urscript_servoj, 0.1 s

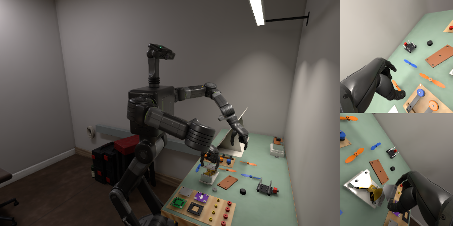R joints 81 20 -107 128 42 -108 109, 337 -76 956, -1 -26 -96, 100 -9 1, 37, tips 15 10 125, 15 81 125, 6 44 66, -10 41 60, -21 40 54. L joints 97 49 -113 112 59 -44 51, 476 151 992, -1 0 -100, -89 46 1, 43, tips 15 -7 125, 15 -86 126, 6 -43 74, -10 -40 66, -22 -39 59. Torso joints 380. Base. Camera 437 -945 1463, -34 91 -25, 94 35 0
servoj([1.4182, 0.3404, -1.8643, 2.2263, 0.7398, -1.8932, 1.9023]) # right
rq_move(156) # right
set_thumb([0.015, 0.010, 0.125]) # right
set_index([0.015, 0.081, 0.125]) # right
set_middle([0.006, 0.044, 0.066]) # right
set_ring([-0.010, 0.041, 0.060]) # right
set_little([-0.021, 0.040, 0.054]) # right
servoj([1.6961, 0.8524, -1.9692, 1.9514, 1.0291, -0.7715, 0.8854]) # left
rq_move(142) # left
set_thumb([0.015, -0.007, 0.125]) # left
set_index([0.015, -0.086, 0.126]) # left
set_middle([0.006, -0.043, 0.074]) # left
set_ring([-0.010, -0.040, 0.066]) # left
set_little([-0.022, -0.039, 0.059]) # left
set_torso([0.380])
set_base([0.000, 0.000, 0.0000])

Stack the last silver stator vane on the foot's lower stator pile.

servoj([1.4298, 0.2849, -1.9449, 2.1949, 0.7932, -1.8926, 2.0403]) # right
rq_move(195) # right
set_thumb([0.016, 0.015, 0.124]) # right
set_index([0.016, 0.075, 0.125]) # right
set_middle([0.006, 0.044, 0.067]) # right
rq_move(143) # left
set_index([0.014, -0.086, 0.126]) # left
set_little([-0.021, -0.040, 0.058]) # left
set_base([0.000, 0.000, 0.0002])
